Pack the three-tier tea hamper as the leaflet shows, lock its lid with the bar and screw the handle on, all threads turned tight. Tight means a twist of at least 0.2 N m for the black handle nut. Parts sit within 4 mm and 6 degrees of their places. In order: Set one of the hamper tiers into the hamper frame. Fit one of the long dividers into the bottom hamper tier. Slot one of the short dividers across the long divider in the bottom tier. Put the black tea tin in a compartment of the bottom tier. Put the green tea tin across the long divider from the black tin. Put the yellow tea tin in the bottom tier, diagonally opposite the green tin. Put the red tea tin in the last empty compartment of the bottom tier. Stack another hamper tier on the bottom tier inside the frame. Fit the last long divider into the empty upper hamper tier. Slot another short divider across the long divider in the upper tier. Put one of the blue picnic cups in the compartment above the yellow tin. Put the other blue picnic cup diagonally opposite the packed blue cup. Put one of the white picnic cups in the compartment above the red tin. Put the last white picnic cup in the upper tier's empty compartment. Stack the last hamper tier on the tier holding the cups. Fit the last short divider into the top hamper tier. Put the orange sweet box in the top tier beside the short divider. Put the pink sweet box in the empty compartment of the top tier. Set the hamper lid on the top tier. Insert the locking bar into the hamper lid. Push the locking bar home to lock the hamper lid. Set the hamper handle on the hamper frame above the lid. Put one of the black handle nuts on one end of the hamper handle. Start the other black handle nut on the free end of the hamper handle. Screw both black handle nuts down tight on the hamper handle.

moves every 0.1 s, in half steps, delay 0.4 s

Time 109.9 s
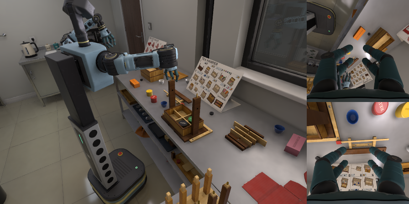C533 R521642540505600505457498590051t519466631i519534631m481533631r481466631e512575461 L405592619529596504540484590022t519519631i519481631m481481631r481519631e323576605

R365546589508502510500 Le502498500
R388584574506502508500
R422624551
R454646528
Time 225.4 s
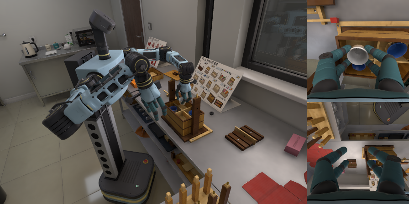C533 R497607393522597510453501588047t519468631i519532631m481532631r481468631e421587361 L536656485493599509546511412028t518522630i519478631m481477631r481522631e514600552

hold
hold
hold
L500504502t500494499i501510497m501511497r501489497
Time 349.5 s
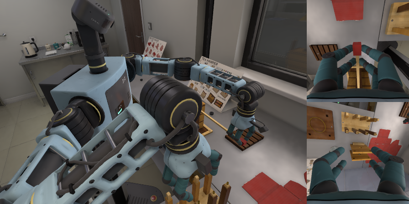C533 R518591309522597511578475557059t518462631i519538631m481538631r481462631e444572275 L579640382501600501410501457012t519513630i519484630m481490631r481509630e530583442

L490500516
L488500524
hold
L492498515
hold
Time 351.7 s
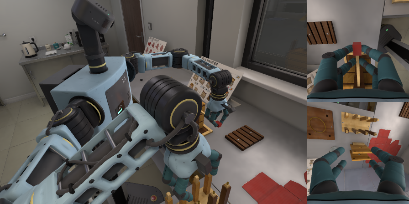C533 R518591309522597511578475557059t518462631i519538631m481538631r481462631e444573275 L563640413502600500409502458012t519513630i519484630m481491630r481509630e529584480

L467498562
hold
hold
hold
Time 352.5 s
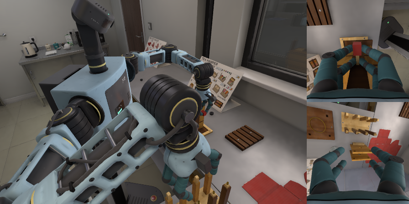C533 R518591309522597511579475557059t518462631i519538631m481538631r481462631e444572275 L552640434501600500409501458012t519513630i519484630m481491630r481509630e517583502

Lt500501500i500499500m500499500r500501500
L500500498500498500500t500503500i500497500m500497500r500503500
L512500476500496500500t500505500i500495500m500495500r500505500
L527500449500492502500t500509500i500490500m500487500r500513500
L536500426t500507500i500493500m500489500r500511500
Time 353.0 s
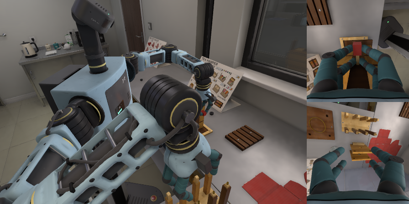C533 R518591309522597511579475557059t518462631i519538631m481538631r481462631e444572275 L552640434501600500409501458013t519513631i519484630m481490631r481510631e517583502

L535500416i500498500
L511498422
L486498439
L474496465
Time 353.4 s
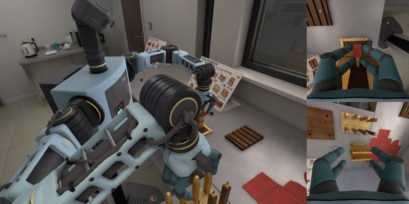C533 R518591309523597511579476557059t518462631i519538631m481538631r481462631e444572275 L554640431501600500410501456023t519519631i519479630m481485631r481515631e519584499

L476498488
L484498506
L488500518
L485500527
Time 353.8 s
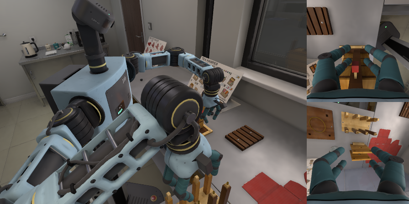C533 R519592309522597511579476557059t518462631i519538631m481538631r481462631e444572275 L557640419499600501411500454030t519523631i519476631m481477631r481523631e525584489

L482500533
L479498536
L479498536
L482498533
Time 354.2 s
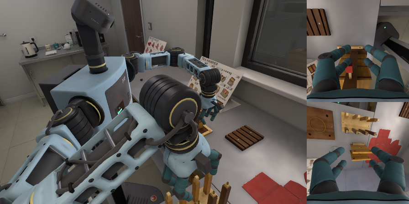C533 R518591309522597511578475557059t518462631i519538631m481538631r481462631e444572275 L554640418500600500411500454030t519523631i519477630m481477631r481523631e525585489

L485498527
hold
L493500511
hold
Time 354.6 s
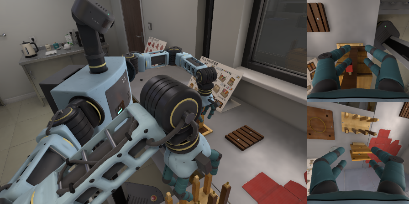C533 R518591309522597511578475557059t518462631i519538631m481538631r481462631e444573275 L552640423500600500411500454030t519523631i519477630m481477631r481523631e523584494

hold
hold
hold
L499476504t500512500i500488500m500487500r500512500
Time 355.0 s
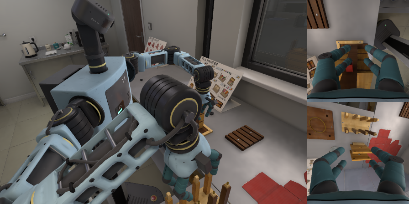C533 R518591309522597511579475557059t518462631i519538631m481538631r481462631e444572275 L550640426500600500411500454030t519523631i519477630m481477631r481523631e521584497

L504454509500496500500m500484500e502478499
Re502496500 L525446531500478500500m500483500e495474513
L550456557500454500500i500495500m500488499
L581476590500428500500m500498500
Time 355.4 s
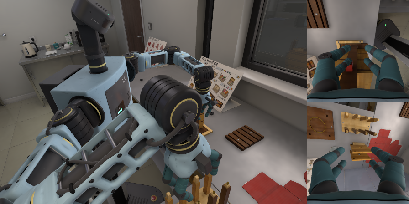C533 R518591309522597511579475557059t518462631i519538631m481538631r481462631e444572275 L550640426500600500411500454030t519523631i519477630m481477631r481523631e521584497

L604494614500410500500m500503500
L615506631500396500500m500505500
L612514642500388498500m500504500
L586522655502380499500
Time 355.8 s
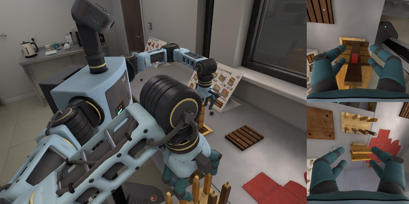C533 R518591309522597511578475557059t518462631i519538631m481538631r481462631e444572275 L554633431500600500418500443053t519535631i519466631m481460631r481534631e520581498

L553528665502376499500
L506534672502376499500
L466538673502378499500
L436542670502384499500
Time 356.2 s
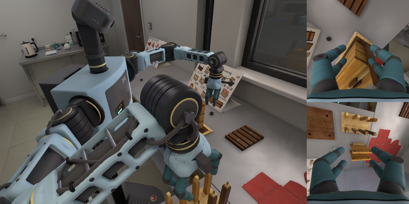C533 R518591309522597511578475557059t518462631i519538631m481538631r481462631e443572275 L572634450499600500459499409053t519535631i519465631m481464631r481535631e517581502

L421542664502386499500
L416542661502390499500
L414542660502390500500
L416542661502390500500
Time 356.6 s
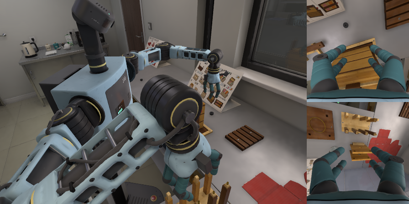C533 R518591309522597511578475557059t518462631i519538631m481538631r481462631e443572275 L574639476499600500524500403053t519535631i519465631m481464631r481535631e508582511

L418542661500390500500
L421542664500390500500
L423542665500390500500e432492517
L427544665502392500500e446496512
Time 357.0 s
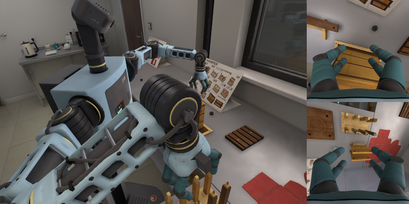C533 R518591310522597511578475557059t518462631i519538631m481538631r481462631e443572275 L562646501500600500574500433053t519535631i519465631m481464631r481535631e491582522

L430550662502394500500e463500508
L435570649502402500500e489504503
L444594630502414500500
L459606591502440500500
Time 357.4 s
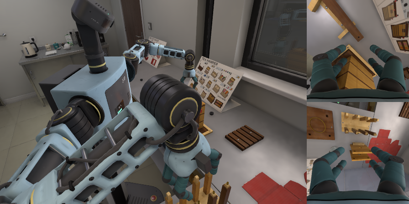C533 R518591310522597511578476557059t518462631i519538631m481538631r481462631e444572275 L550653526500600499599500486053t519535631i519465631m481464631r481535631e477579526

L476602556504464501500
L490572524
hold
L498514500502500499500
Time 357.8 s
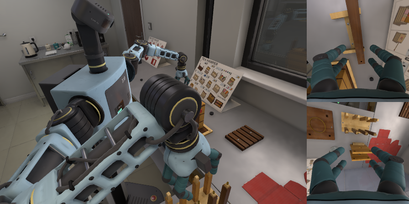C533 R518591310523597511578475557059t518462631i519538631m481538631r481462631e444572275 L541664549500600498593501537053t519535631i519465631m481464631r481535631e473579527

hold
hold
hold
hold
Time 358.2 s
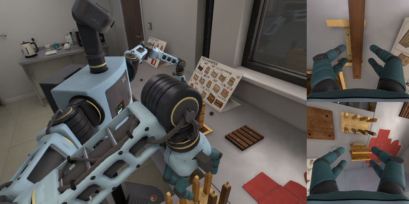C533 R519591310522597511579476557059t518462631i519538631m481538631r481462631e444572275 L539675554499600500588501547053t519535631i519465631m481464631r481535631e479582526

hold
L499498498
L499498494
hold
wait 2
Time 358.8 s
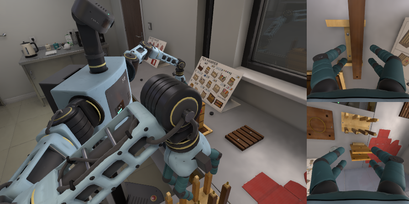C533 R518591310522597511579476557059t518462631i519538631m481538631r481462631e444572275 L539676554500600500588500547053t519535631i519465631m481464631r481535631e479582526

hold
L497518497t500495500i500505500m500505500r500495500
L497536497
L495548497m500505500r500495500
L497548497t500495500i500505500m500505500r500495500
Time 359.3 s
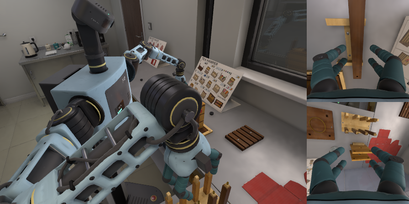C533 R518591310522597511579476557059t518462631i519538631m481538631r481462631e444572275 L539676553500600500588500547053t519535631i519465631m481464631r481535631e479582526

L496534499i500504500m500505500r500495500
Lt500496500i500504500m500505500r500495500
Lt500496500i500504500m500505500r500495500
Lt500496500i500504500m500505500r500495500
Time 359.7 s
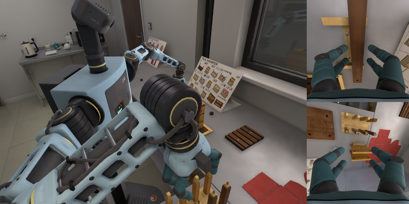C533 R518591310522597511579476557059t518462631i519538631m481538631r481462631e444572275 L539681553500600500588500547045t519530631i519470631m481469631r481531631e481583525

Lt500496500i500504500m500505500r500495500
L499498498t500496500i500504500m500505500r500495500
Lt499500500i500501500m500501500r500499500
L499494496t500492498i500513496m500514496r500486496
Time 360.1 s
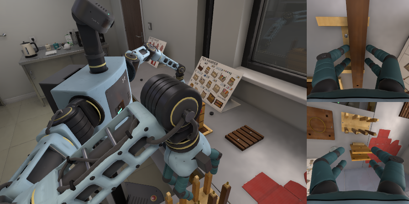C533 R518591310522597511579476557059t518462631i519538631m481538631r481462631e444572275 L539684553500600500588500547035t519525631i519474631m481474631r481525631e484585524

L500478490t500483494i500526490m500527489r500473489
L503454478t500477490i500534483m500535482r500465482
L512424449i500533484m500534483
L520398418t500479491
L528380392r500467483
